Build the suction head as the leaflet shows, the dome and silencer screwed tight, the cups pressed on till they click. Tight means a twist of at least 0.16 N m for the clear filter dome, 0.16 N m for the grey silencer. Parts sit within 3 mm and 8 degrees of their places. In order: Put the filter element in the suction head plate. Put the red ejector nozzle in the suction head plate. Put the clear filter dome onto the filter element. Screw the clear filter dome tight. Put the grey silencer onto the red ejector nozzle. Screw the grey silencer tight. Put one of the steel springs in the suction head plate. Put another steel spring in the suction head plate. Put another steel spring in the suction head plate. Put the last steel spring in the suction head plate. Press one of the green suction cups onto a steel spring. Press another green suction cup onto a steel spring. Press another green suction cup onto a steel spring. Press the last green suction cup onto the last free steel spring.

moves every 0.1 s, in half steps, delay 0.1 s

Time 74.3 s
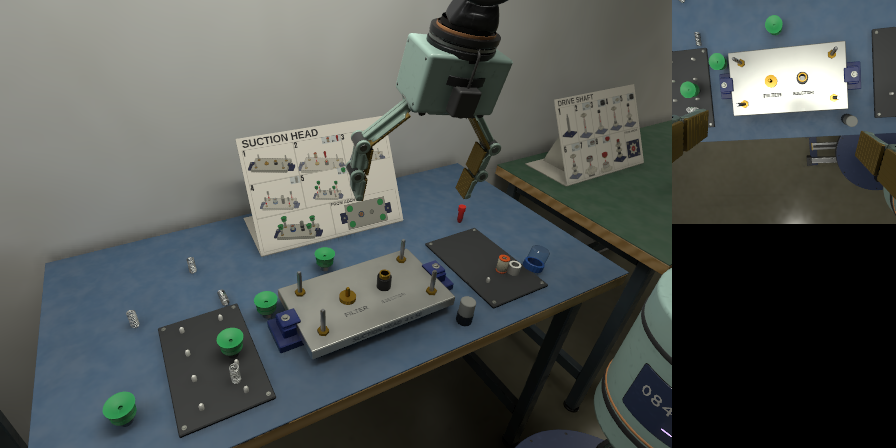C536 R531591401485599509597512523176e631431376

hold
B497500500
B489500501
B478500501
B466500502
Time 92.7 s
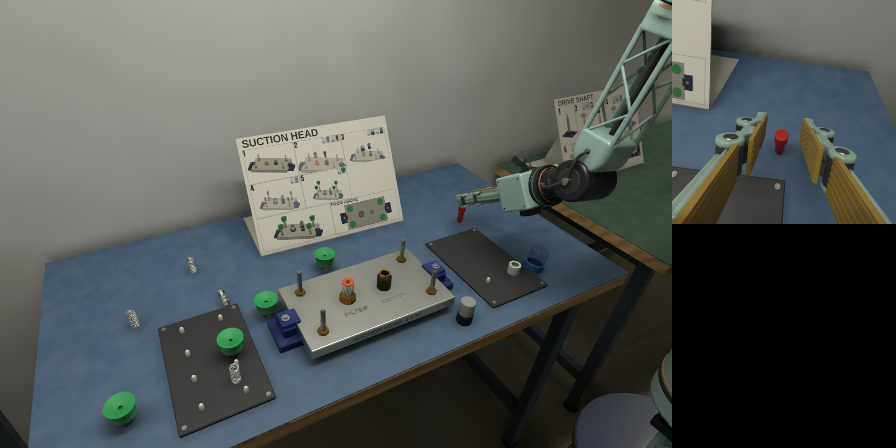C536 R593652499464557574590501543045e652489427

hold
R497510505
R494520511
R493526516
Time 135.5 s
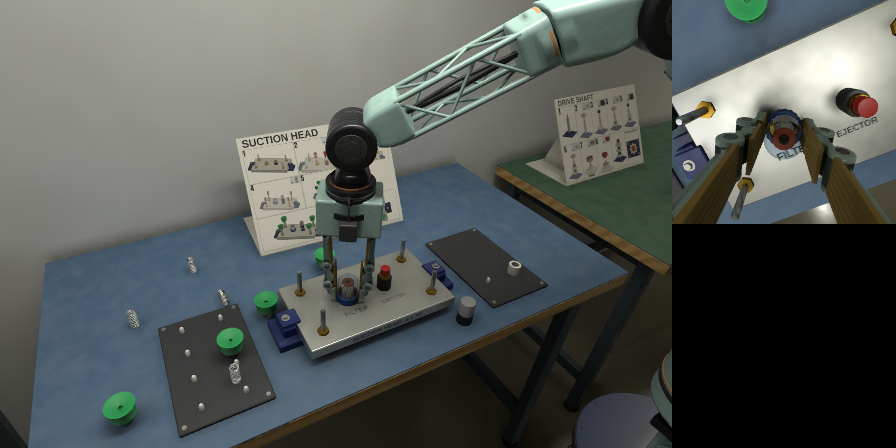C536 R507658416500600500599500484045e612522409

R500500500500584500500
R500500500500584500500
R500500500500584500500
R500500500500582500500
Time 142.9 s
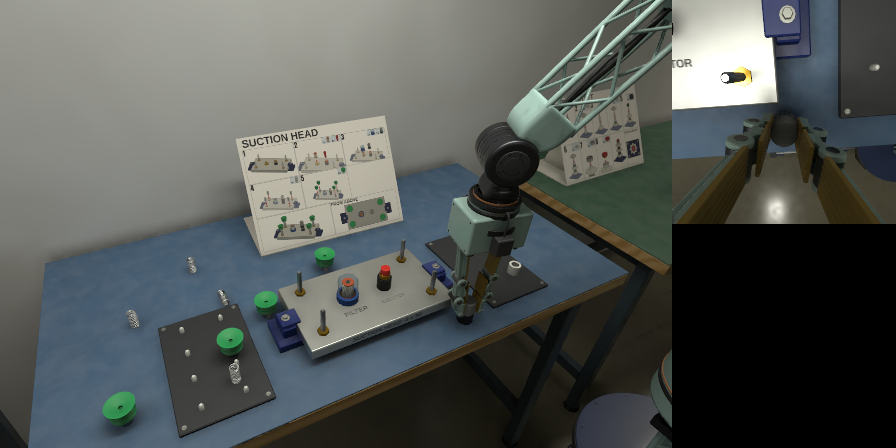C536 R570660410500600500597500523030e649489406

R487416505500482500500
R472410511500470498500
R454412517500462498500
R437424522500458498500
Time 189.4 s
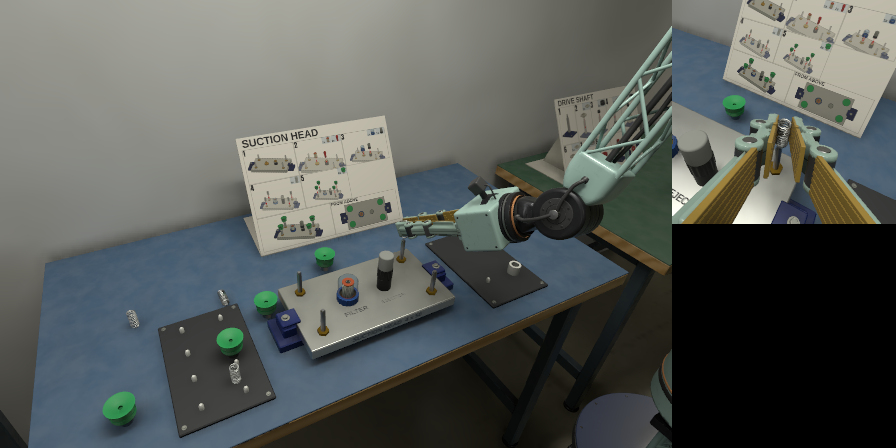C536 R542639447437550559569500573016e647491398

R497510494
R497510496
R500510500
R500518500
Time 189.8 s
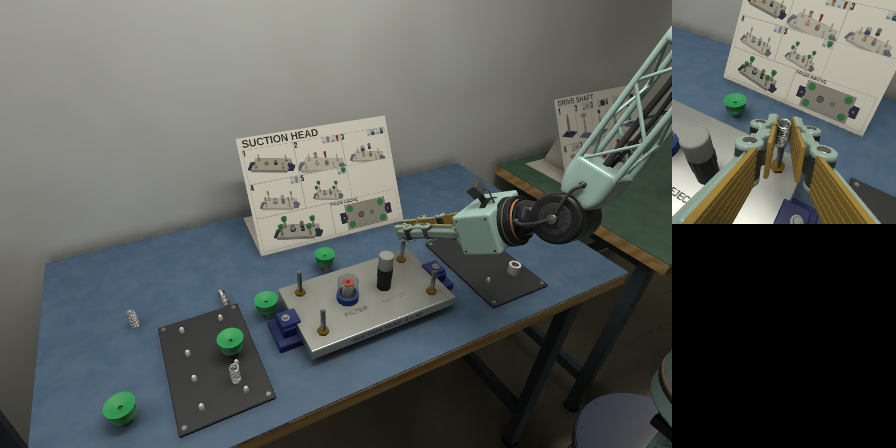C536 R541641446437550560569500573016e645492397

R500524500
R500528500
R500530500
R500530500
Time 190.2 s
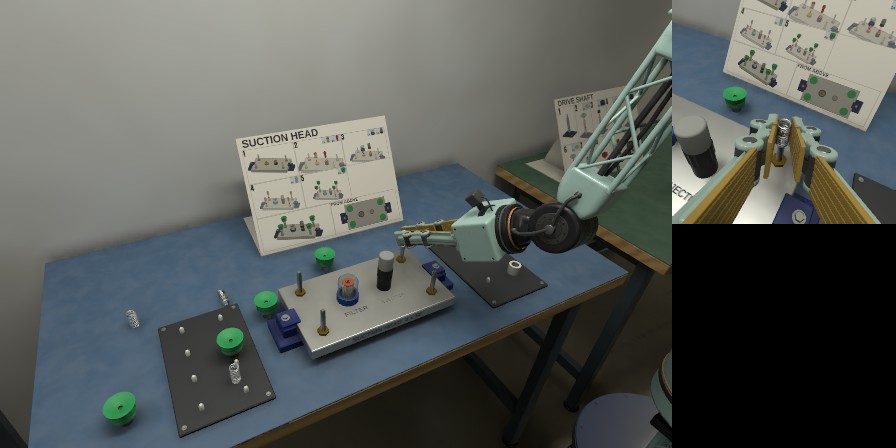C536 R541646446437550559569500573016e641494397

R500528500
R500524500
R500522500
R500516500
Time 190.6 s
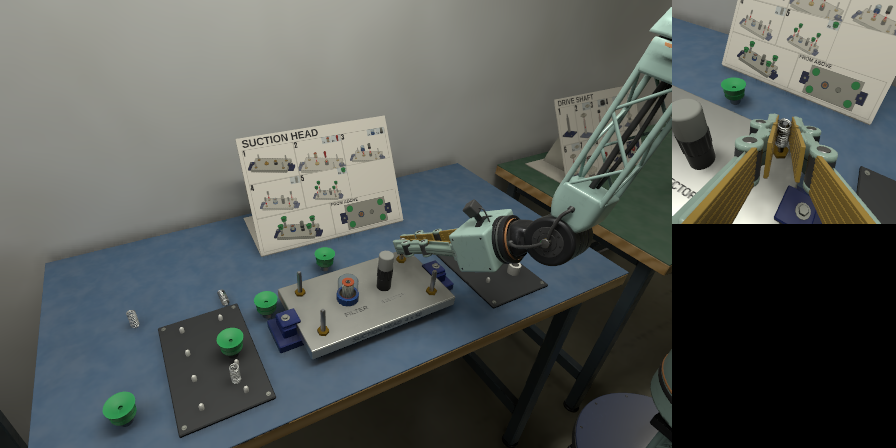C536 R542652446437550560569500573016e635499397

R500514500
R500510500
R500510500
hold
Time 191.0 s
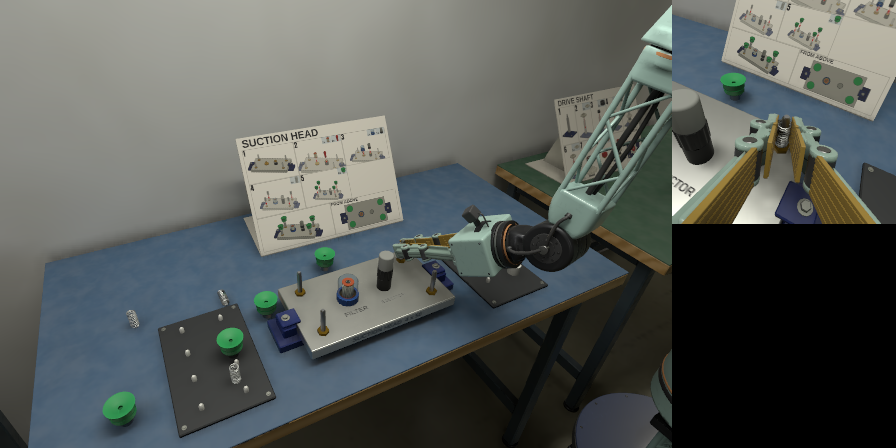C536 R541655446437550559569500573016e633501397

hold
hold
R500500500500500498517
hold
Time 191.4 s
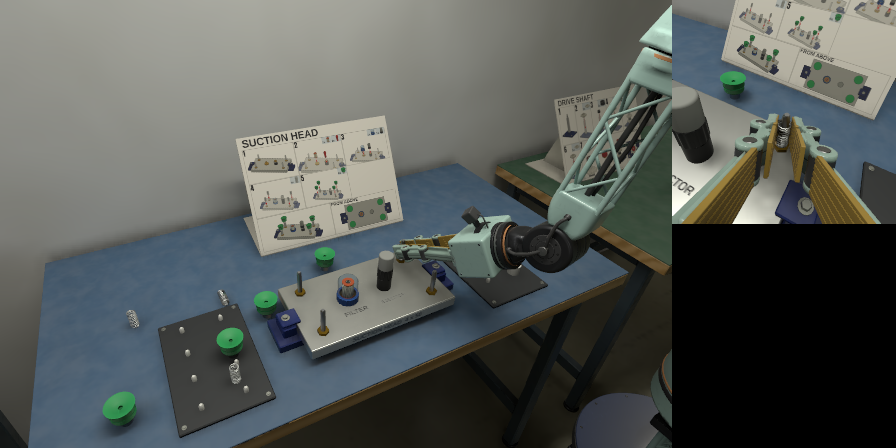C536 R541655446437550559569500573016e633501397

R500500500500500500500
hold
R504490497
R509470492
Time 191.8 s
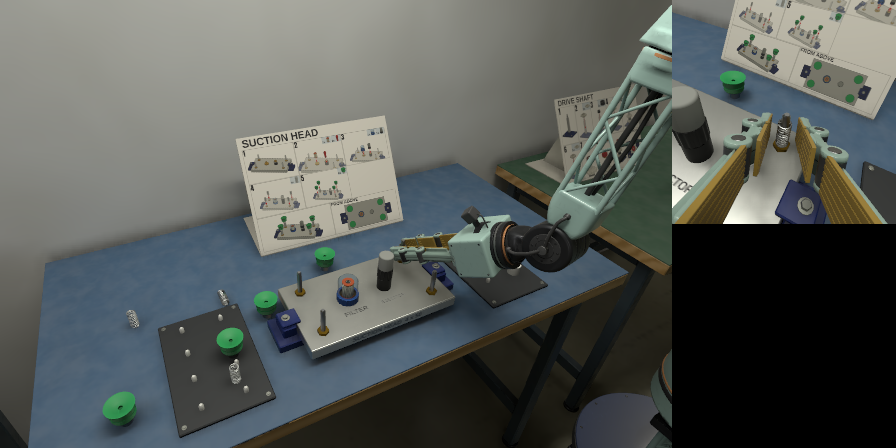C536 R542655446437550559569500573033e633501397

R509446482498504500508
R503426475495508497500
R489426474495516495500
R474444478492524491500
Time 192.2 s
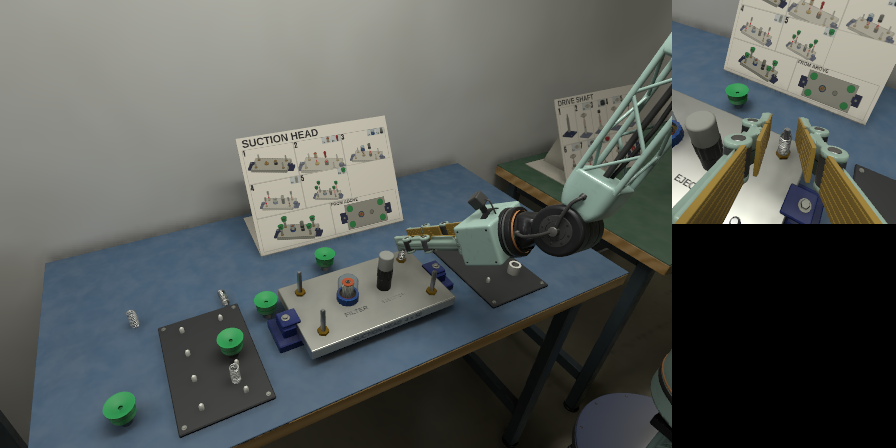C536 R542641442441552562573501569041e646491394

R459468479490526490500
R458478483488530492500
R459484485488532492500
R459490485488534492500
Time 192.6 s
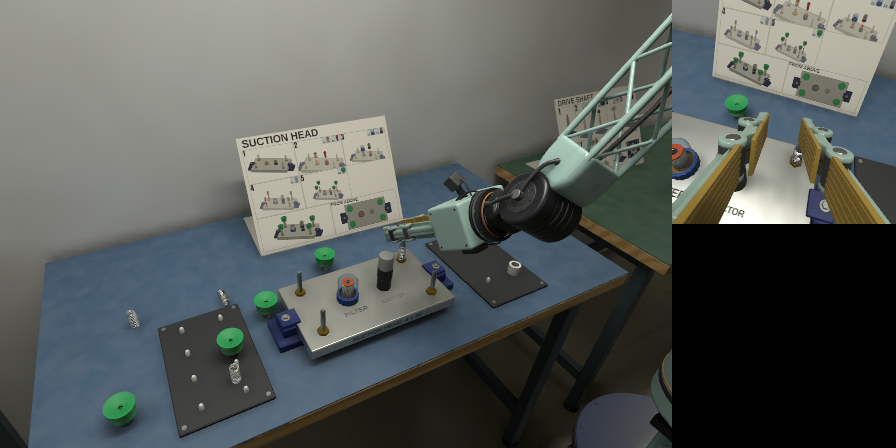C536 R534635438459561568586500552041e644493390

R459492487484536493500
R457496490482540493500
R457498490480544493500
R453500488477550496500
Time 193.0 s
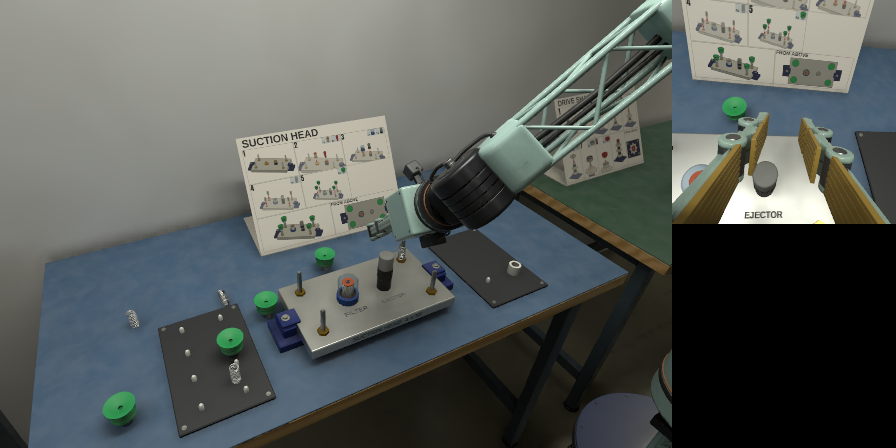C536 R526634436480571568596500529041e636499389

R449500489475554498500
R445502488474554501500
R443504488474556503500
R443504490475556507500
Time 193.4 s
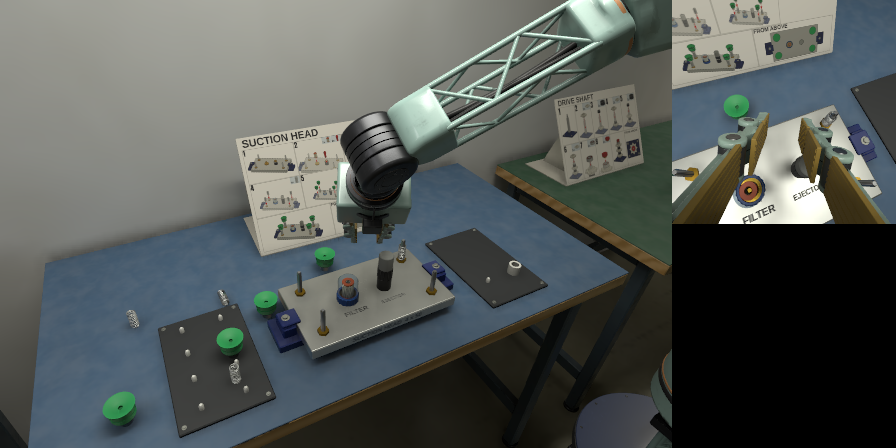C536 R515633432506583556599500490041e620513392

R444506492475558509500
R446504492476558511500
R444506492476558513500
R443506490479558516500
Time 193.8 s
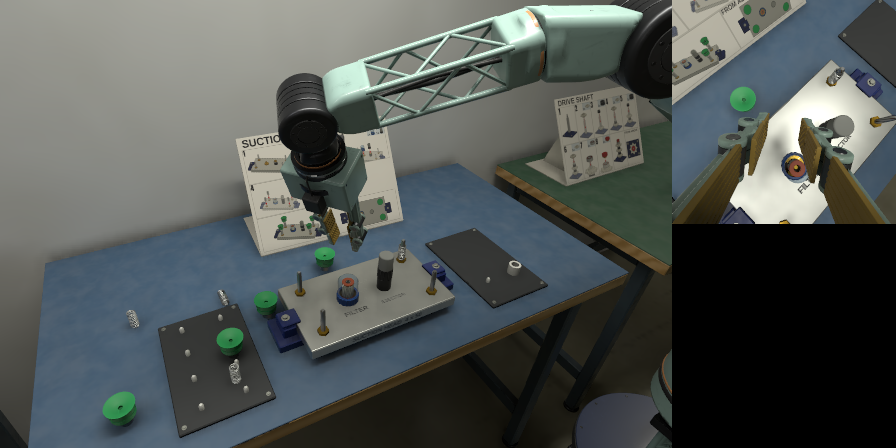C536 R503634429520592533587499450041e604532400

R444504492479558520500
R443504490482558522500
R442504493482558524500
R441506491484558525500
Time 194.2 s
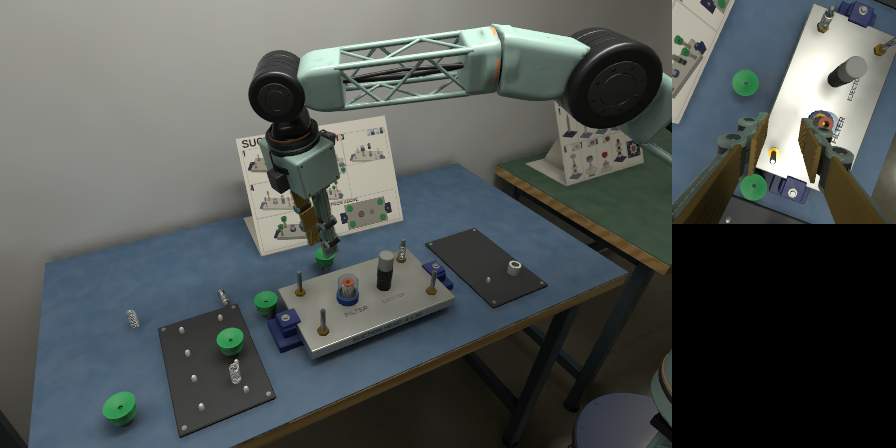C536 R490634426515598510555500416041e595547410

R442504493487560527500
R442504493489560528500
R442504493491560530500
R441504491496558531500
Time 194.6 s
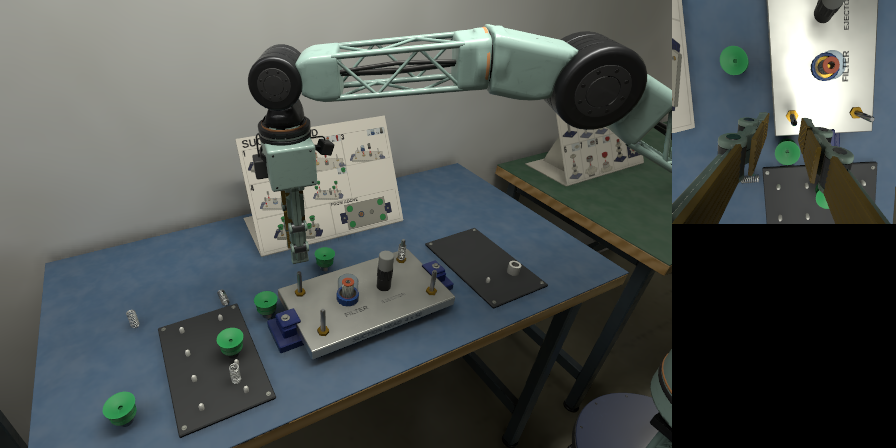C536 R479635424502600500520500402041e595548413

R441506491500558533500
R442510493504558534500
R444510494506560533500
R444512492510558531500
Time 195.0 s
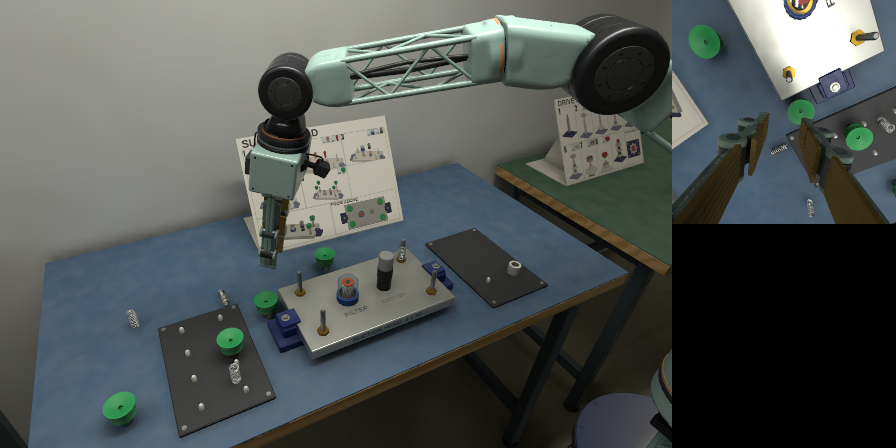C536 R465637422480598505473499404041e599540410

R446516494513556528500
R448518493517556527500
R450522495519554527500
R450528495519550523500
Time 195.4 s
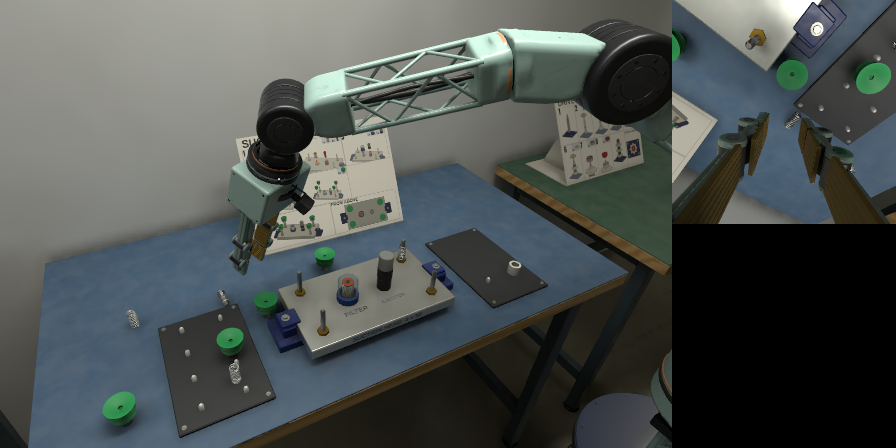C536 R454640420469592524438500422041e596544400

R453532497520546519500
R455536498519542517500
R461544499519536513500
R468552504516528509500
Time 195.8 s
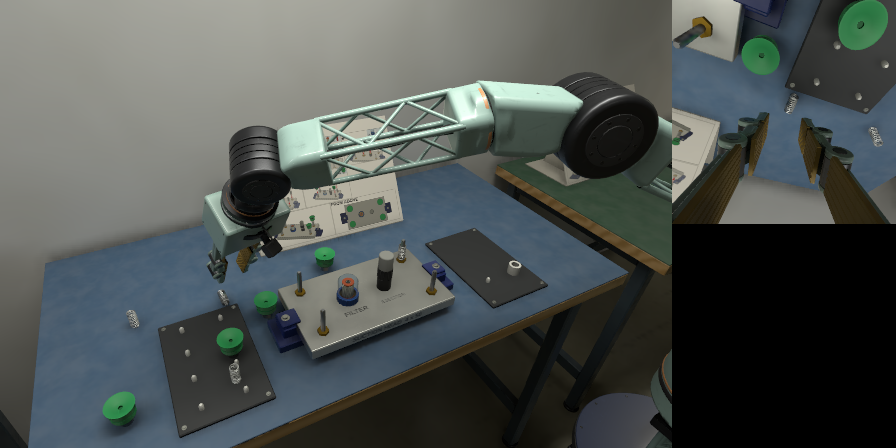C536 R446646419470587540419499441041e590557393

R471558505516522509500
R475556507514516508500
R485550505509510504500
R493538507507506503500
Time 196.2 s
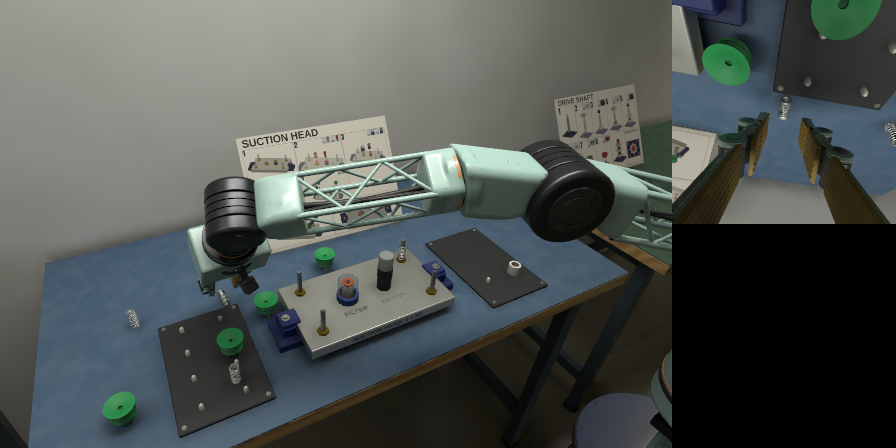C536 R440657419474583550412500453041e581581387

hold
hold
R500498502
hold
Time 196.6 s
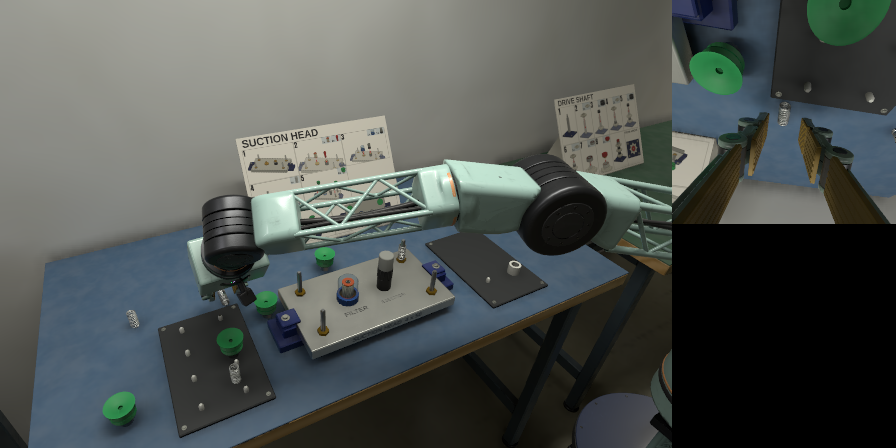C536 R440660420474581552411500455041e580586386

hold
R499510504500496500500
R499522506500494500500
R499530508
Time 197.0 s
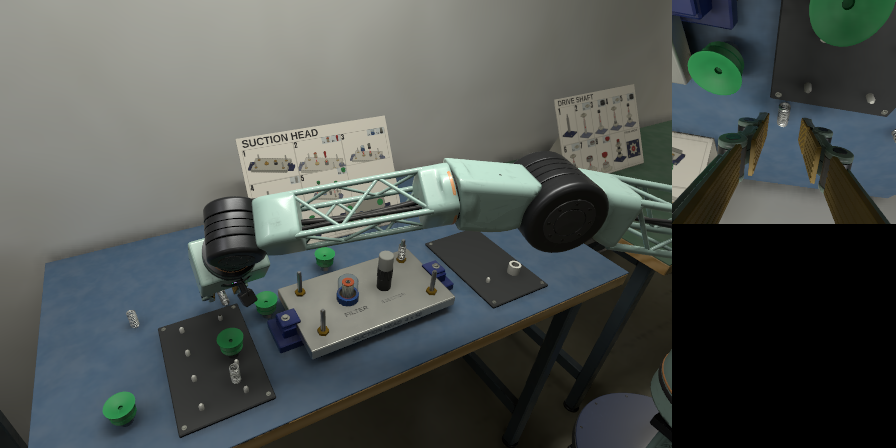C536 R440662420473581552412500453041e580585387

R497532507
R495528507500498500500
R497520507
hold
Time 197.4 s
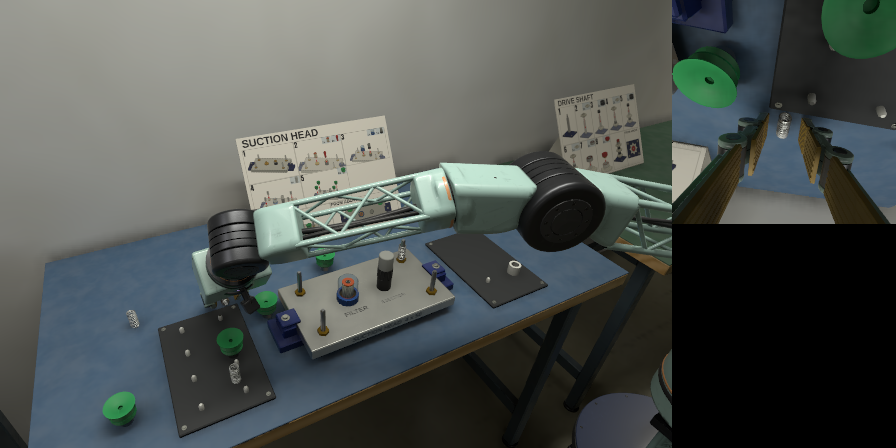C536 R439668422472581552412501452041e580586388

hold
hold
R500500500498500500467
hold
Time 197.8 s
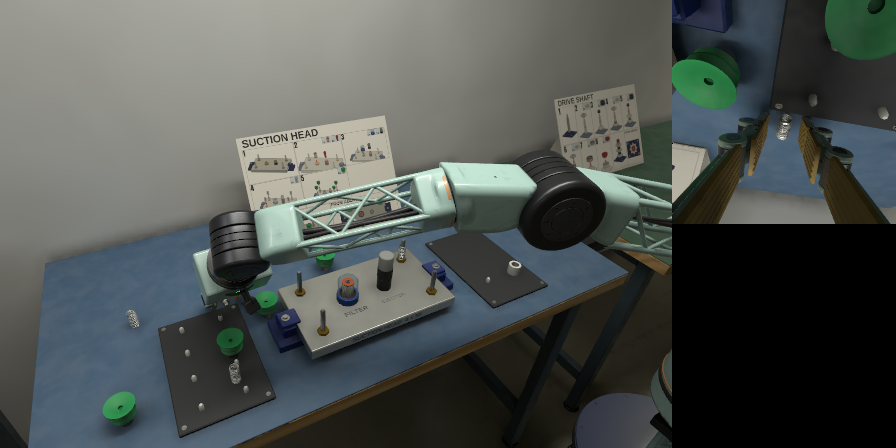C536 R439669422472581552412500452041e580585388

hold
hold
hold
hold
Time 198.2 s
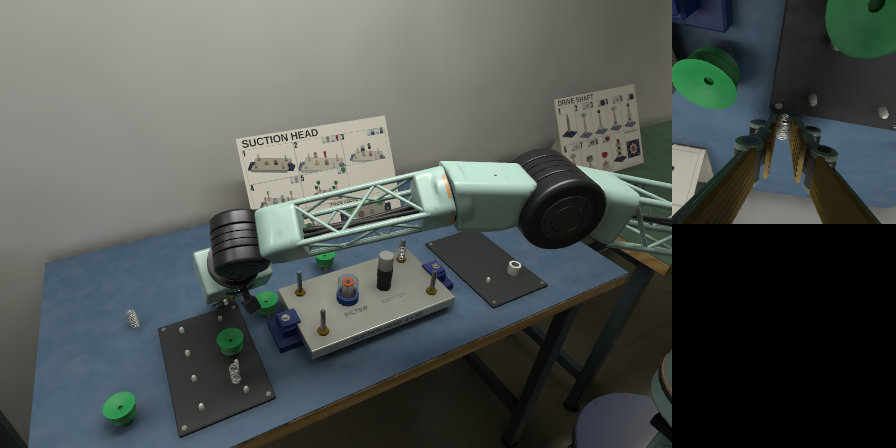C536 R439668422472581551412500452017e580585388

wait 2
R500478500500498500500
R504458499500494498500
R516448497494478491500
R524458498491462483500
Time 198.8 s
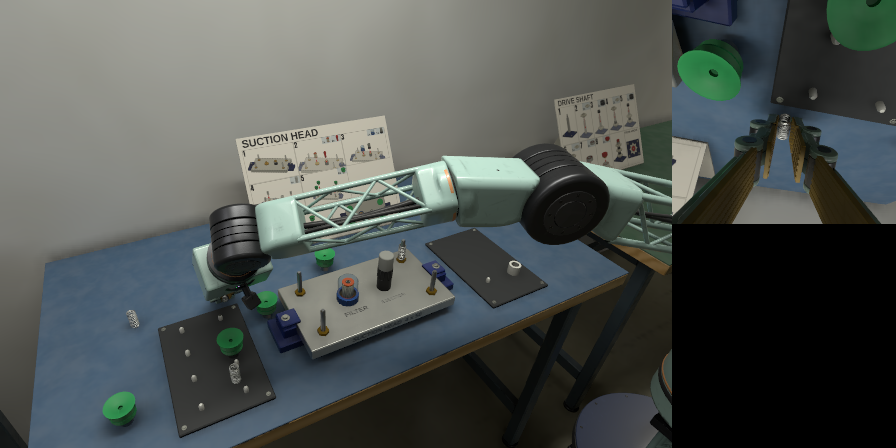C536 R440664422471581551413500450017e581581388

R528464499488452480500
R526470497487448476500
R526478499489444472500
R524482498490442469500
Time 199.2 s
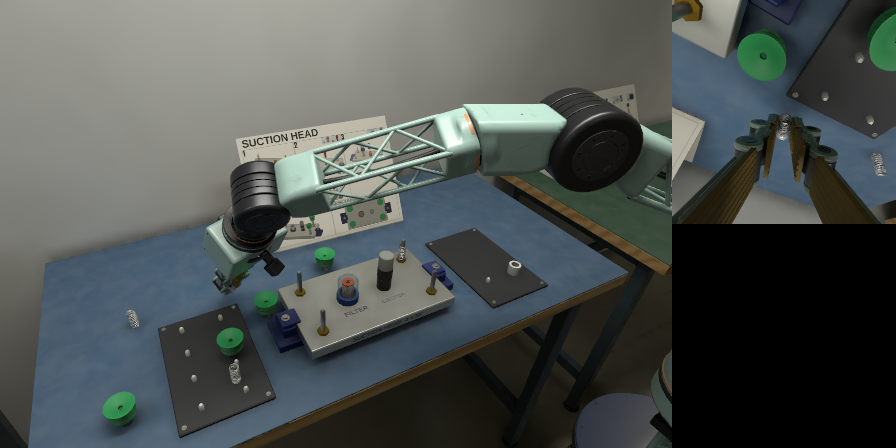C536 R444657421468587538434508426017e588562394

R524484498494442469500
R522486500496442470500
R522488498500440469500
R524486500505440471500
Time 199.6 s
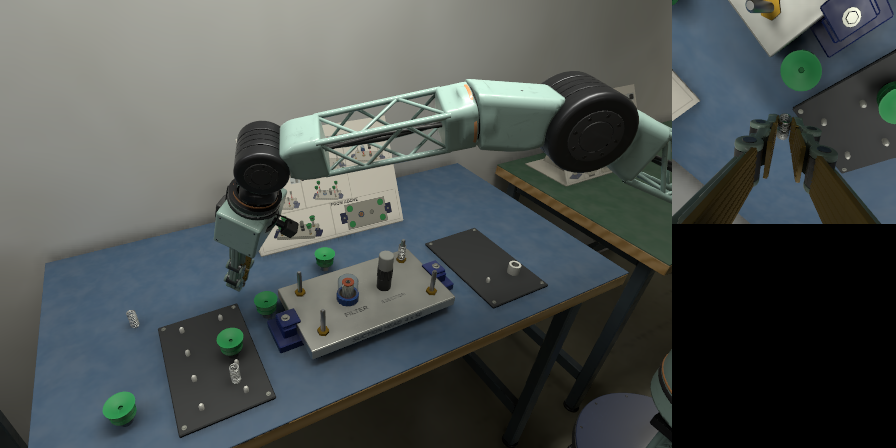C536 R449653421474594523473515405017e588559401

R524490498507442470500
R526486499509442472500
R526488497513442473500
R526488499516440475500
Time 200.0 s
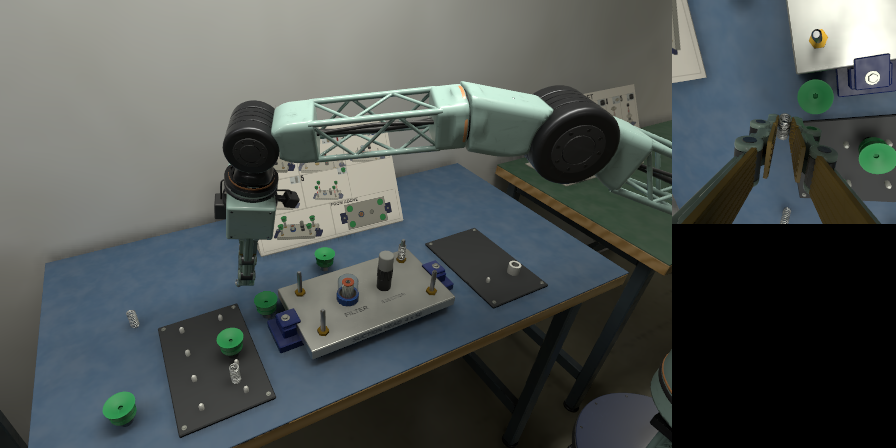C536 R455650421485597518525521405017e585567403

R528486497518440476500
R526488499518442476500
R526486499520442478500
R526486499523442480500
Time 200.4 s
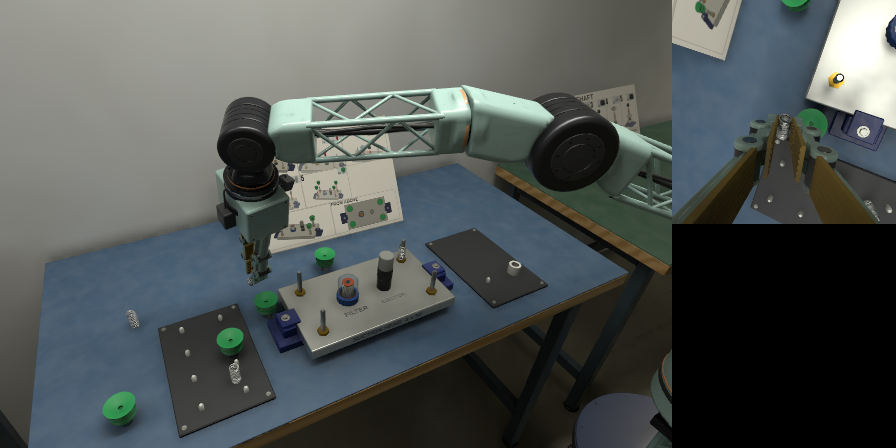C536 R460647420491597524561524425017e585567400

R528484497523442483500
R526484497524440485500
R526484499524440487500
R524484498524440489500
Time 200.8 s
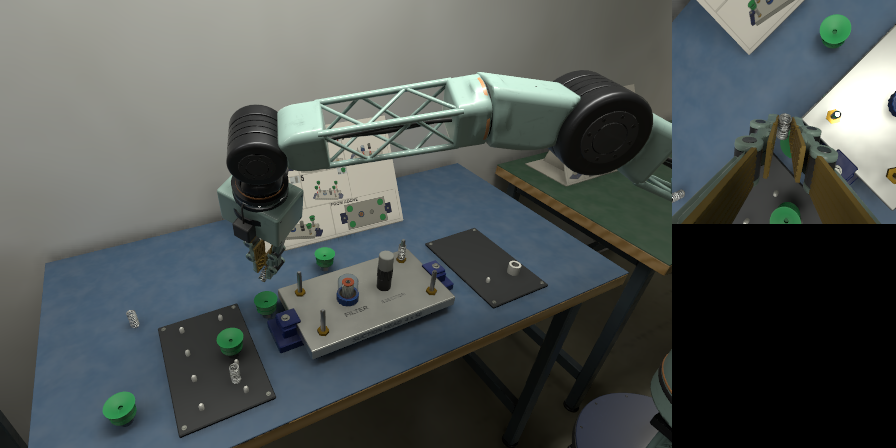C536 R465644420491593535589523462017e590555395

R526482497527442491500
R524482498527442493500
R524482498528442495500
R524484498526442497500
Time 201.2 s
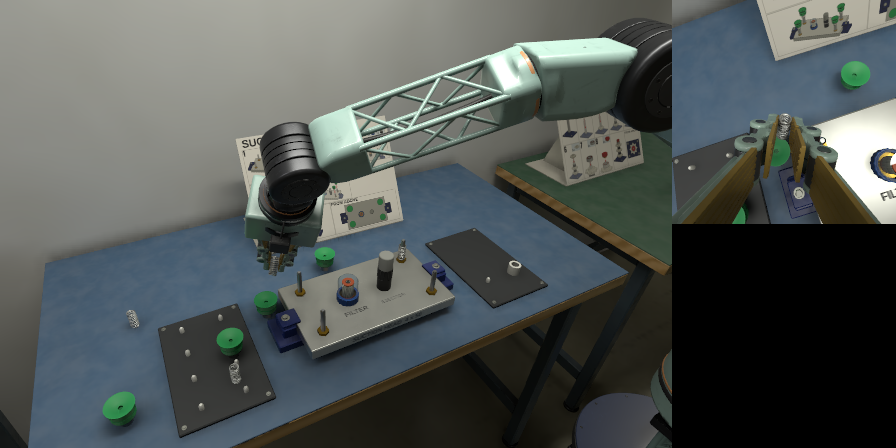C536 R470640420477585547597519513017e604533389

R524484498526442499500
R524484498527440501500
R524486498525444503500
R522488498521452504500
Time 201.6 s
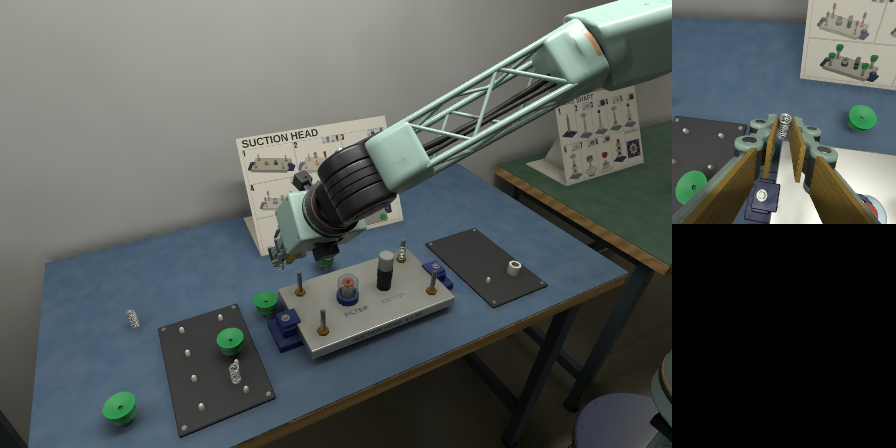C536 R474638420458576550585512552017e614520388

R520490498517456505500
R520492498515462503500
R520492498511468504500
R518494499511472504500
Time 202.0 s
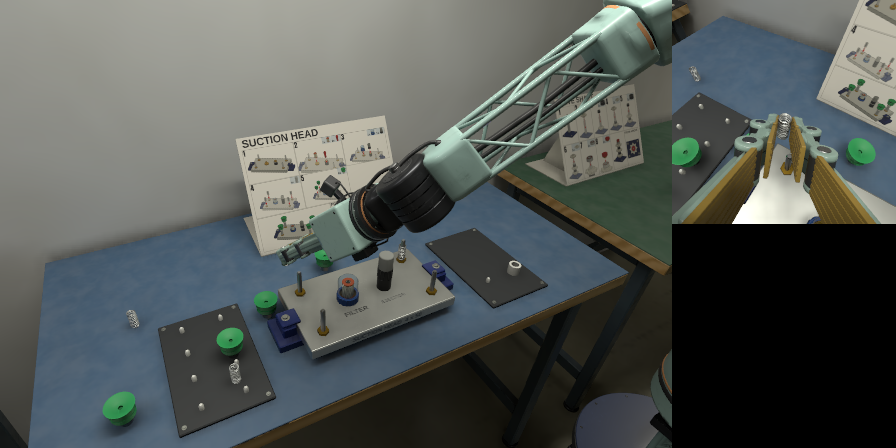C536 R479635419439566544563506578017e625509390

R518494501509474506500
R522498498507476507500
R524500498507478505500
R522510498505482503500
